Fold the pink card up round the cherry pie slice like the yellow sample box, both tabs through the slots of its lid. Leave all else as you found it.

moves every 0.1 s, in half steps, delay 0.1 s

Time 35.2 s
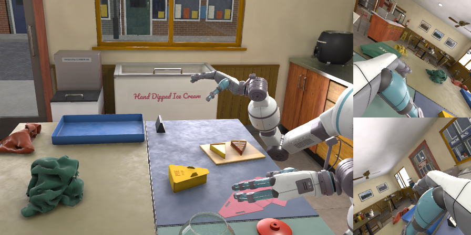C521 R533598601411531468457459580119t521486652i530630654m506630655e644688638 L561624446444545570578502562119t521513652i530370654m506370654e680694407

hold
R500496500e495504489 L500496500
R501486502e483510466 L500484500e498490510
R503472501e476506450 L500472500e496480515
R502460499e473496444 L500460500e496468517
R500450500e470482447 L502450499e497458512
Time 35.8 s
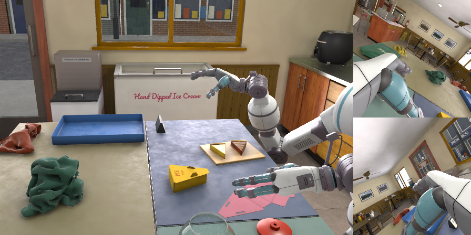C521 R533593601410531468457459580119t521486652i530630654m506630655e640689629 L561618446444544570578502562119t521513652i530370654m506370654e679689409

R500444500e468474451 L503442501498500501500e491452510
R500446500e471470458 L500446500e493454510
R500454500e482470464 L498452501e497456508
R497504499 L500504500e499502498
Le495490493
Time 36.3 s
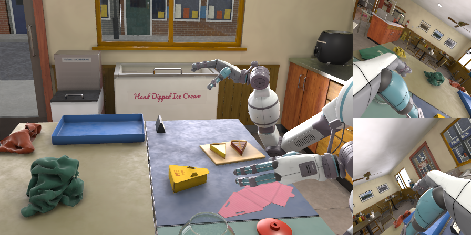C521 R533585601411531468457459580119t521486652i530630654m506630655e635685622 L561611446444545570578502562119t521513652i530370654m506370654e678683411

hold
hold
L497502499
hold
B499499500
B498496500
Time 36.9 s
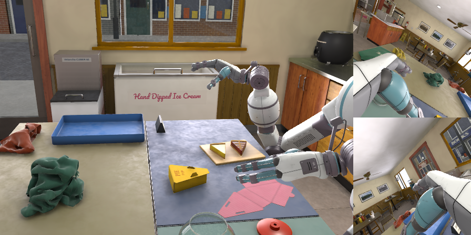C521 R533585601411531468457459580119t521486652i530630654m506630655e635685622 L561610446444545569578503562119t521514652i530370654m506370654e677682411

B496492500
B494489500
B492486501
L501498502 B490483501
B489480502
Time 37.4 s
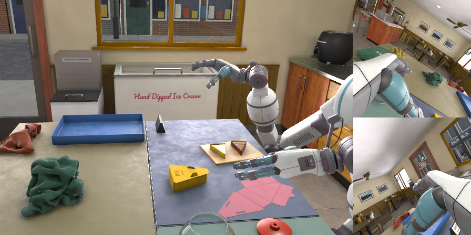C521 R533585605411531468457459580119t521486652i530630654m506630655e635685627 L562610451444545569578503562119t521514652i530370654m506370654e678682416

B488477502
B486475502
B485472502
B484470502
B482468502
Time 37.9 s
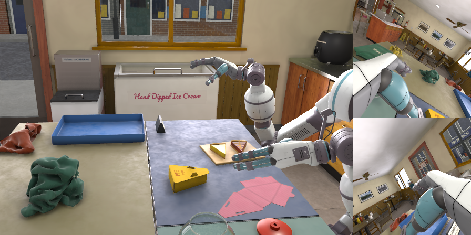C521 R533585618411531467456459580119t521486652i530630654m506630655e635685641 L563610463443545569578503563119t521514652i530370654m506370654e679682430

B481466502
B481464503
B480463503
B479462503
B478461503
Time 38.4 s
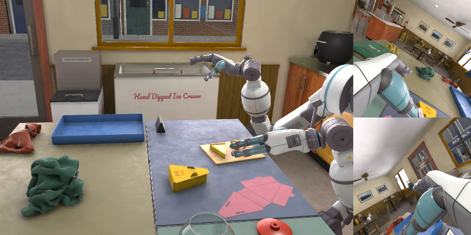C521 R533585637411531466455459579119t521486652i530630654m506630655e634685661 L564610483442545568577503563119t521514652i530370654m506370654e680682450

B478460503
B478459502
B479459502
B479460503
B479461503
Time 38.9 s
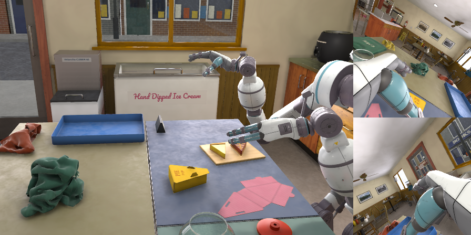C521 R532585660411531465455459579119t521486652i530630654m506630655e634685684 L565610506442545568577503564119t521514652i530370654m506370654e681682474

B479462503
B479462503
B480463503
B481465502
B482467502
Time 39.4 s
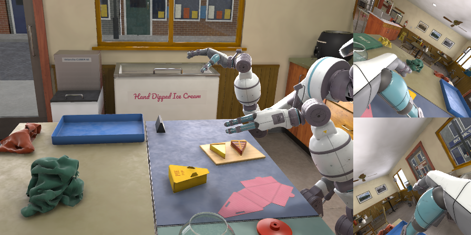C521 R531585683412531464454459578119t521486652i530630654m506630655e632685710 L565610529441545567576503565119t521514652i530370654m506370654e683682501

B483469502
B484471503
B485473502
B487476502
B488479501
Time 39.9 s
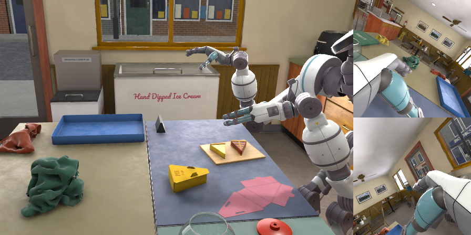C521 R530585698412531464453459578119t521486652i530630654m506630655e631685724 L566610544440545567575503566119t521514652i530370654m506370654e683682515

B490481501
B492484501
B493487501
B495491501
B497494501
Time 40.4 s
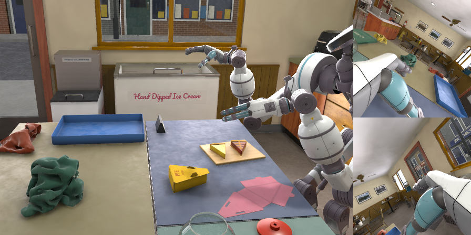C521 R530585708412531463453459578119t521486652i530630654m506630655e631685734 L566610555440545566575503566119t521514652i530370654m506370654e684682525

hold
hold
hold
hold
hold
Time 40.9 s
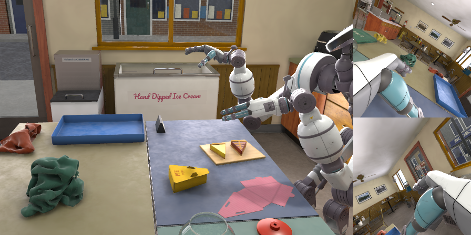C521 R530585709412531463453459578119t521486652i530630654m506630655e630685736 L566610556440545566575503566119t521514652i530370654m506370654e684682527

hold
Re488512468
Re473524429
Re463528407
Re461524401
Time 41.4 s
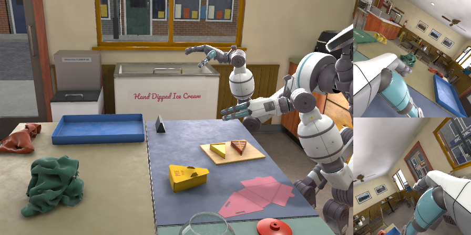C521 R530585709412531463453459578119t521486652i530630654m506630655e628687729 L566610556440545566575503566119t521514652i530370654m506370654e684682527

R500500500e462518399
Re463512396
R500500500500500500500
hold
hold
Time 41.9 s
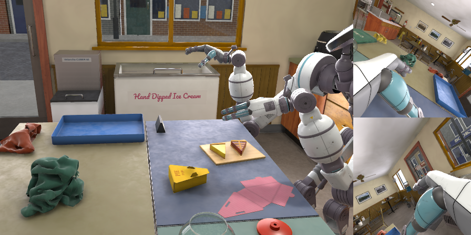C521 R530585709413531463452459578119t521486652i530630654m506630655e623691714 L566610556440545566575503566119t521514652i530370654m506370654e684682527

hold
hold
hold
hold
R497502499502498499500
R494504496503496497500
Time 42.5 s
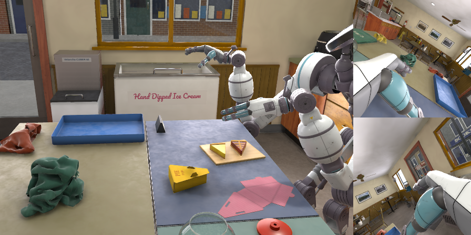C521 R530585709413531463452459578119t521486652i530630654m506630655e623691714 L566610556440545566575503566119t521514652i530370654m506370654e684682527

R489506494507492495500 L500500500
R485508491508488492500e505488537
R484512489509486492500e508484549
R484514489513482490500e509480555
R484516488514480487500e508474562
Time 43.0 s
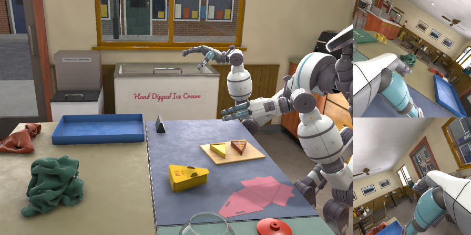C521 R527588706419539457443456569119t521486652i530630654m506630655e624687724 L566610556440545566575503566119t521514652i530370654m506370654e684682527

R483518486515478485500e508466568
R485520485514474483500e510460572
R488520483516472482500e511454576
R493520484516470482500e512448578
R497518484515470480500e510442578
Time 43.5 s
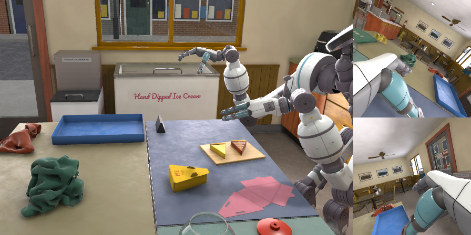C521 R523593702434555449425457550119t521486652i530630654m506630655e626679739 L566610556440545566575503566119t521514652i530370654m506370654e684682527

R500516485515470480500e510436578
R504514485515468478500e510430577
R509510485513468479500e509426570
R515504485511468480500e509422566
R517500484510468478500e507420560
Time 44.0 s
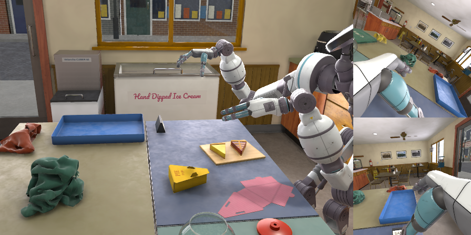C521 R526598697464573442407468518119t521486652i530630654m506630655e628657763 L566610556440545566575503566119t521514652i530370654m506370654e684682527

R520496485508470479500e504418553
R521492484506470480500e500420546
R523488483505472482500e500422539
R521484484504474483500e499424533
R521482484504478485500e499428529
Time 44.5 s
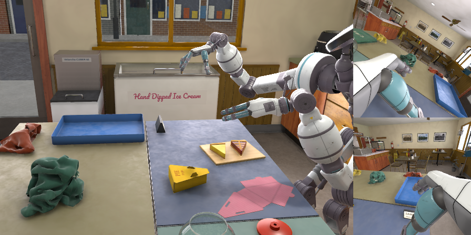C521 R532597693491581442402484493119t521486652i530630654m506630655e628640773 L566610556440545566575503566119t521514652i530370654m506370654e684682527

R521482484503480486500e496436521
R518484486501482487500e496444517
R514482487500484489500e497452512
R512484488500488491500e498460510
R511488491499490494500e495470504
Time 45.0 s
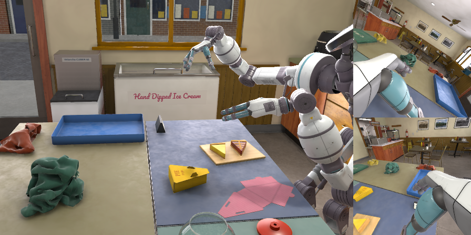C521 R538593689511582444403496474119t521486652i530630654m506630655e627624778 L566610556440545566575503566119t521514652i530370654m506370654e684682527

R506492493500494496500e497480503
R503496497e502488504
R502498499500498500500e503496503
hold
hold
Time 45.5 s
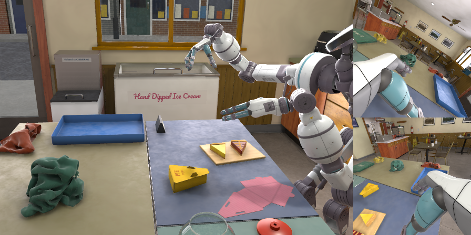C521 R540591687517582445405499469119t521486652i530630654m506630655e627619779 L566610556440545566575503566119t521514652i530370654m506370654e684682527

hold
R500496500 L500496500
R500484500e496494495 L500484500e496488506
R500470500e493484494 L500470500e495476513
R501458502e496470495 L502458499e495464513
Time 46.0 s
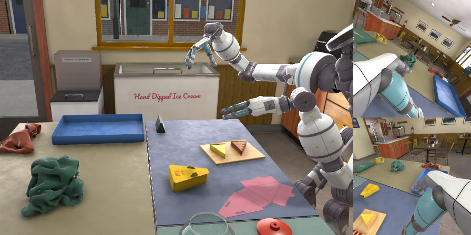C521 R540588687517582445405499469119t521486652i530630654m506630655e627618779 L566607556440545566575503566119t521514652i530370654m506370654e683681527

R503452501500500500500e497460497 L503450501e493456510
R502444499e497452499 L501442502498500501500e491450508
R500448500e497454499 L500448500e497454508
R500452500e499456498 L500454500e501456506
R500456500e500460500 L500456500e501456506
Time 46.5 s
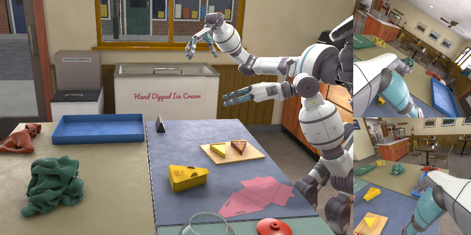C521 R540575688517582445405499469119t521486652i530630654m506630655e625607778 L566594556440545566575504566119t521514652i530370654m506370654e681669530

R500456500e502458499 L500454500e501456506
R500456500e502460499 L500456500e502456505
R500456500e502460499 L500456500e505456507
R500456500e503458501 L500456500e505454507
R500454500e503456501 L500452500e503452507
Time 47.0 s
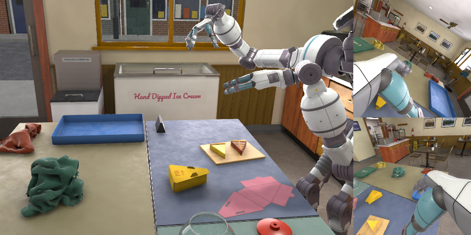C521 R540561688517582445405499469119t521486652i530630654m506630655e625593778 L566580556440545566575504566119t521514652i530370654m506370654e681655532

R500454500e503456501 L500456500e506454508
R500458500e504458500 L500460500e509456511
R498468501e506464499 L500468500e515460513
R498478501e506472499 L498480501e522464515
R497494499e503488497 L497496499502500499500e516482512
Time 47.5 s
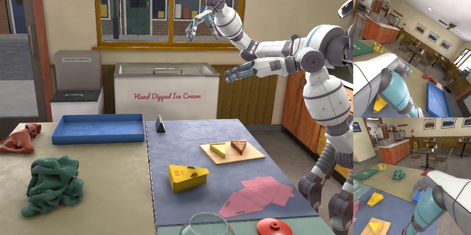C521 R540552688517582445405499469119t521486652i530630654m506630655e626582778 L566571556440545566575504566119t521514652i530370654m506370654e684643535

R497502497e499500498 L497504499e506498508
Le499506503
R498494501
hold
L503498501
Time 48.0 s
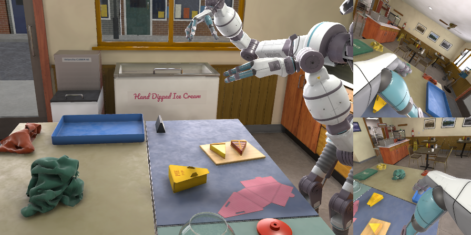C521 R539552687517582445405499469119t521486652i530630654m506630655e626583777 L566571556440544566575503566119t521514652i530370654m506370654e685643536

R503490501 L503488501
R503470501e499482498 L503468501498500501500e495474509
R505450502499500503500e500466496 L503444501e498452516
R506436504e504450498 L503432501499500503500e503438516
R505448502e505448502 L504448500e508444514
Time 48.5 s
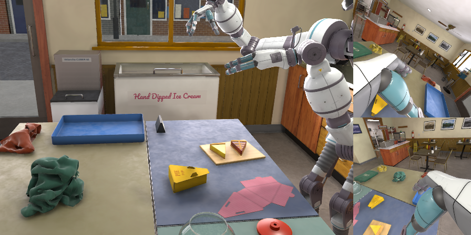C521 R540544688516582445405497469119t521486652i530630654m506630655e626578777 L566562556439544566575505566119t521514652i530370654m506370654e684638537

R500458500e507450501 L500460500e514450516
R495478498e509460500 Le524458520
R491504495501502497500e505480498 L495510498500500496500
R494514496 L495520498
hold
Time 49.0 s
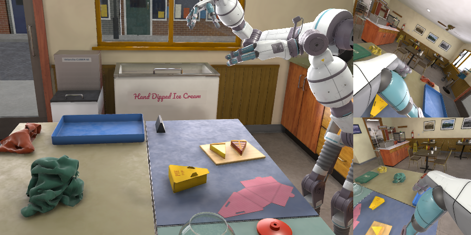C521 R540538687517582445405499470119t521486652i530630654m506630655e628567777 L566557556440545566575503566119t521514652i530370654m506370654e689626542

hold
hold
R503496501
Li499500500m500506500
Li496500500m500535495
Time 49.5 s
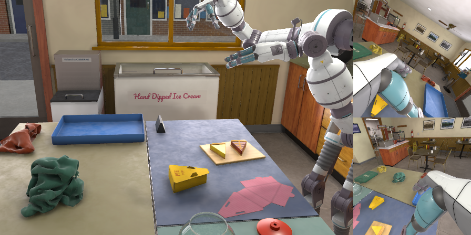C521 R540538687516582445405499470119t521486652i530630654m506630655e628568777 L566558556440545566575503566119t521514652i530370654m506371654e689626542

Li494500499m501565470
Li493500499m502561449
Lm503535448
hold
hold
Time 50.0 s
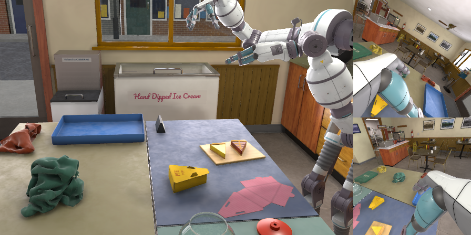C521 R540538687516582445405499470119t521486652i530630654m506630655e628568777 L566558556440545566575503566086t522514652i522370653m508445596e689626542

Lm500501497
hold
Lm500500499
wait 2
Ri498500500m500490500
Ri496500500m500463493
Ri493500499m501436468
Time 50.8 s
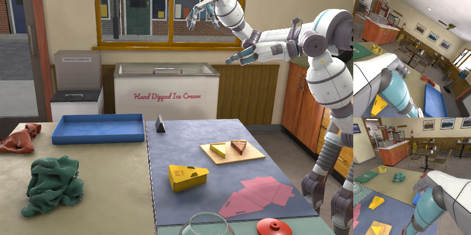C521 R540538687516582445405499470119t521486652i529630654m506623654e628568777 L566558556440545566575503566086t522514652i521370653m509445593e689626542

Ri494500499m502441450
Rm503466450
hold
hold
Rm500500496
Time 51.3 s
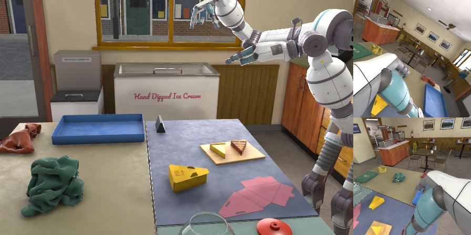C521 R540538687516582445405499470085t522486652i522629653m508554595e628568777 L566558556440545566575503566086t522514652i521370653m509445593e689626542

hold
Rm500500499
hold
R499502498 L501502502
R501510493 L502512504500502500500e510504493
R504524483 L504528509497506499500e526504474
R505544467 L509550516492510497500e545500448
R507562451t500502501i500490502 L511568521488514497500e552506453
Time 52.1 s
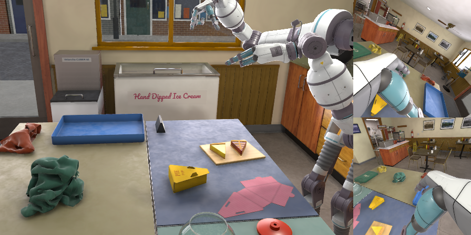C521 R540542685516582445405499470085t522486652i522629653m508554593e628572776 L566562557442547567577504564086t522514652i521370653m509445593e694627536

R508576440t500506501i500487502 L514586527487520495500
R509584435t500509501i500486501 L516596532486522493500t500498501i500509502
R509588435500498500500t500511501i500489500 L516600537484522494500t500494501i500513502
R511588436t500511501i500490500 L516598537484522494500t500491501i500514501
R510586434i500490497 L515598535484524494500t500489501i500511500
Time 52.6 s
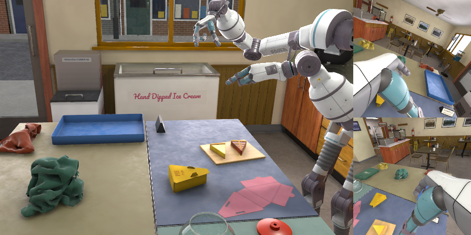C521 R543561670517582445405499469068t522495654i522613654m508554593e629582773 L570583565456557569586507550079t522512652i521379654m509445593e704631533

R510586434t500504498i500489491 L517598534484522494500t500489501i500510500
R510586432t499506499i501490486 L515600535484522494500i500506500
R510588434t499509500i502491485 L516600537484522494500t500496498i500506500
R509586435t500508498i502497492 L515598535486522493500t500494499
R509586435t501510492i501496495 L515598535486522493500t500491499
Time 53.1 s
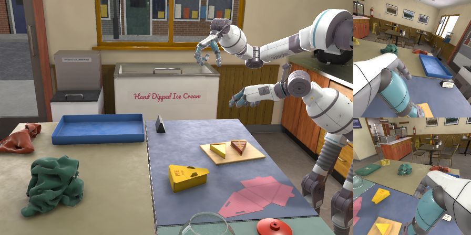C521 R546584653517582445405499469046t521507653i524594640m508554593e630594767 L575611574473569567595507530058t522497654i522394654m509445593e712635533

R510586434t503511484 L516598537484522494500t499495500i500506500m500500499
R510586434t502511483 L516600537484522494500t500499500i500500501m500501500
R509582437t500508492i500499500 L516600541484520494500t500498500i500499500
R507576442t499505503i501492498m500500498 L515600544486518493500
R508574444t500498500i500499500m501500500 L514600551489516494500
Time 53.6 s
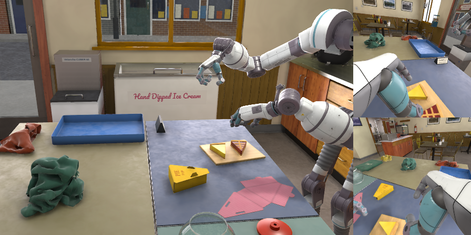C521 R549609634517582445405499469027t523525636i525590635m508554593e631610756 L581641586492580559600503508048t522490653i522397655m509446593e716638535

R508570448t501500495m500500501 L512596552489514496500m500499500
R507560456t501501494m500500501 L508582549492512497500
R504546465t500504500i500495499m500500499 L506560539495508498500
R504528479t500499501i500501500m500500499 L504536524
R502512490t500500499m500500501 L502516514
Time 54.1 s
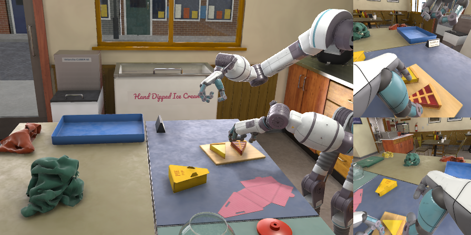C521 R551624623517582445405499469024t524527634i525588635m509554593e632617748 L583661597501584554600500498048t522489653i522396654m509445593e717641540

Rm500500501 L500504504
R500502500
hold
hold
hold
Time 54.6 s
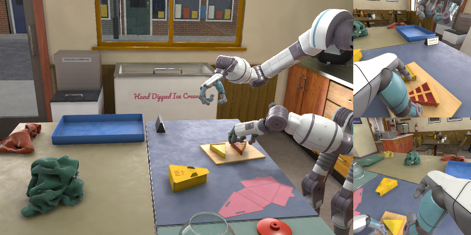C521 R551626621517582445405499469025t524527633i525590635m509554593e633619747 L583663598501584553600500497048t522489653i522396654m509445593e717642541

hold
R501500502
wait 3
L502500504t500498500i500501500
L502500510t500494500i500505500m500500499
L504502520t500498500i500501500m500501500
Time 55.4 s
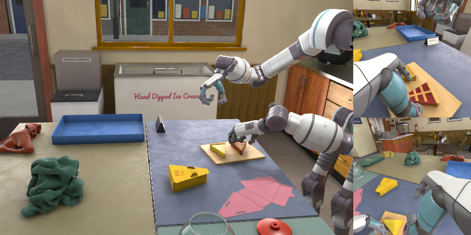C521 R551626622517582445405499469025t524527633i525590635m509554593e633619748 L583663599501584554600500497045t522487653i522398654m509445593e717642541

L505504526498502501500
L505506526
L503510523
L504518518m500499500
L502526514
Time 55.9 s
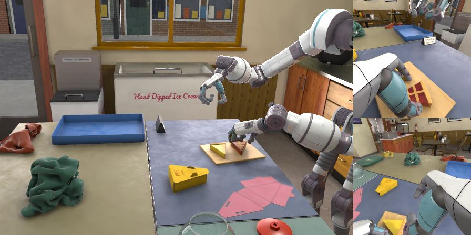C521 R551626622517582445405499469025t524527633i525590635m509554593e633619748 L584665605502585553600500497044t522486653i521398654m509446593e717644544

L500528511
L500526509
L501518506
L500510504
hold
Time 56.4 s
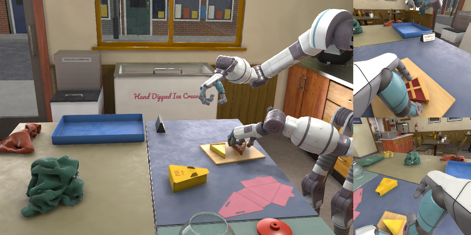C521 R551626622517582445405499469025t524527633i525590635m509554593e633619748 L585671607502585553600500497044t522486653i521398654m509445593e718645546

hold
Lt500498500i500502500
Lt500495500i500505500
Lt500495500i500505500
Lt500495500i500505500
Lt500496500i500505500
Lt500496500i500505500
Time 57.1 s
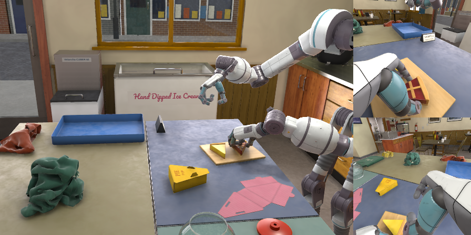C521 R551626622517582445405499469025t524527633i525590635m509554593e633619748 L584671608502585553600500497037t522481653i521403654m509445593e718645547

Lt500498500i500502500m500500499
Lt500495500i501505500m500500497
Lt500491499i501508499m500501496
Lm500500496
Lt501490499i501510499m500500496
Lm500500496
Lm500500496
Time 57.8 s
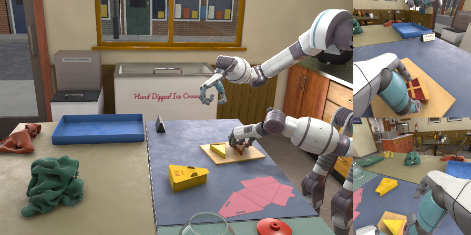C521 R551626622517582445405499469025t524527633i525590635m509554593e633619748 L584671607502585553600500497033t521479653i521406654m509445588e718645547

Lm500500496
hold
Lm500500496
hold
hold
